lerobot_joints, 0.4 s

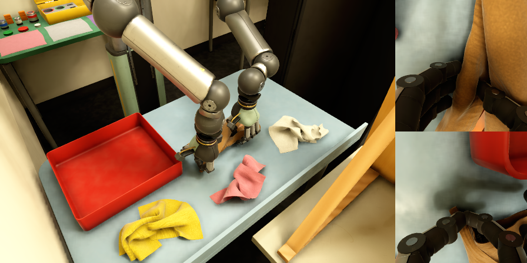R joints 62 3 -107 34 -64 3 -54, 540 -115 18, -16 0 -99, -99 3 16, 0, tips 0 -2 143, 23 77 145, 0 8 146, -23 78 145. L joints 27 1 -22 56 -59 -77 88, 521 73 26, -5 -1 -100, -98 -18 5, 20, tips 0 24 144, 23 -8 148, 0 -13 146, -23 -16 145. Torso joints 915. Base. Camera 974 -440 714, -58 41 -70, 60 80 -2
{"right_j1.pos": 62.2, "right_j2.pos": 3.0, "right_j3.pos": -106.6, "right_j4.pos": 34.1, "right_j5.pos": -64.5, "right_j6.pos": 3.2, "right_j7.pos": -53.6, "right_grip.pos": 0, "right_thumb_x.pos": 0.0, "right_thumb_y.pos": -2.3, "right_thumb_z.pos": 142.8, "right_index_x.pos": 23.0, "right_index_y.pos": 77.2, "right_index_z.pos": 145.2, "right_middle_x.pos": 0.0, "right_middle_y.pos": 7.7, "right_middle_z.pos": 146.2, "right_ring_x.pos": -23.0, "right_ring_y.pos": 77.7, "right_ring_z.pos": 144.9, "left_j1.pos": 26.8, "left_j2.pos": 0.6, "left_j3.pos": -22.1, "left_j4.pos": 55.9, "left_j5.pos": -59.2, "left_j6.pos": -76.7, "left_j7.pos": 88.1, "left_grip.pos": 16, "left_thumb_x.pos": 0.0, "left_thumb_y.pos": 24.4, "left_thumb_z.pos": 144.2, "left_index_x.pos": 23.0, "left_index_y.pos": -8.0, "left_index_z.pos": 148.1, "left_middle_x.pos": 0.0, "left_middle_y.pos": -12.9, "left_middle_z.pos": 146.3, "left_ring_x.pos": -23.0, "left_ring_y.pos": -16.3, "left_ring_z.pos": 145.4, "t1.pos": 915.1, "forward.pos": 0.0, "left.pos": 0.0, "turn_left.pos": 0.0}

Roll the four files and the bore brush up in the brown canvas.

{"right_j1.pos": 61.8, "right_j2.pos": 2.6, "right_j3.pos": -107.0, "right_j4.pos": 33.0, "right_j5.pos": -64.2, "right_j6.pos": 3.5, "right_j7.pos": -54.0, "right_grip.pos": 0, "right_thumb_x.pos": 0.0, "right_thumb_y.pos": 21.7, "right_thumb_z.pos": 127.1, "right_index_x.pos": 23.0, "right_index_y.pos": 77.9, "right_index_z.pos": 145.2, "right_middle_x.pos": 0.0, "right_middle_y.pos": -32.0, "right_middle_z.pos": 117.1, "right_ring_x.pos": -23.0, "right_ring_y.pos": 77.9, "right_ring_z.pos": 145.2, "left_j1.pos": 26.4, "left_j2.pos": 1.7, "left_j3.pos": -20.7, "left_j4.pos": 56.5, "left_j5.pos": -60.5, "left_j6.pos": -76.9, "left_j7.pos": 87.7, "left_grip.pos": 4, "left_thumb_x.pos": 0.0, "left_thumb_y.pos": -4.5, "left_thumb_z.pos": 132.0, "left_index_x.pos": 23.0, "left_index_y.pos": 10.8, "left_index_z.pos": 139.0, "left_middle_x.pos": 0.0, "left_middle_y.pos": 2.4, "left_middle_z.pos": 140.2, "left_ring_x.pos": -23.0, "left_ring_y.pos": -6.2, "left_ring_z.pos": 141.7, "t1.pos": 914.8, "forward.pos": 0.0, "left.pos": 0.1, "turn_left.pos": 0.0}
